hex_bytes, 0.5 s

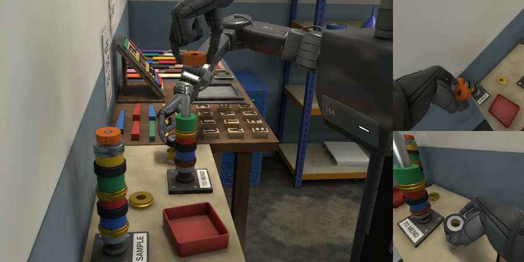R -41 431 972, 21 81 -55, -93 0 -36, 28, tips 13 11 105, 12 67 105, 5 38 53, -9 36 47, -18 35 43. L 0 152 649, 0 100 0, 100 0 0, 20, tips 14 -17 105, 13 -61 105, 5 -37 53, -8 -36 47, -18 -35 42. Base. Camera 1346, 1 39 92, 100 -3 0

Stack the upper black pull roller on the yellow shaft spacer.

7DC803847800800800D5A800800800800800800800800800800800800800800800800800800800800800F06800800800800800800800800800800800800800800800800800800
